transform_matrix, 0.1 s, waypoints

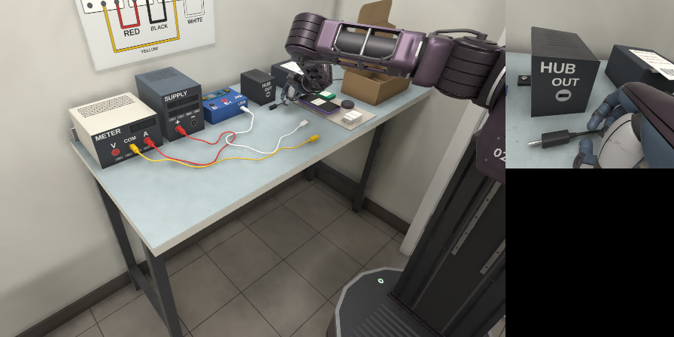R 21 -693 804, 33 -33 -89, -56 -82 10, 4, tips 14 27 90, 15 52 92, 5 36 62, -8 33 56, -18 33 50. Base. Camera 740 53 1322, -49 -61 -62, -79 61 2
matrix: 0.760 -0.563 0.325 0.021 -0.466 -0.820 -0.333 -0.693 0.454 0.101 -0.885 0.804; gripper: 0.004; thumb: 0.014 0.027 0.090; index: 0.015 0.052 0.092; middle: 0.005 0.036 0.062; ring: -0.008 0.033 0.056; little: -0.018 0.033 0.050
base: 0.000 0.000 0.000

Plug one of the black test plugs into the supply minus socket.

matrix: 0.822 -0.406 0.399 0.021 -0.332 -0.911 -0.243 -0.691 0.463 0.067 -0.884 0.808; gripper: 0.007; thumb: 0.015 0.026 0.090; index: 0.015 0.053 0.092; ring: -0.008 0.033 0.055; little: -0.018 0.033 0.051
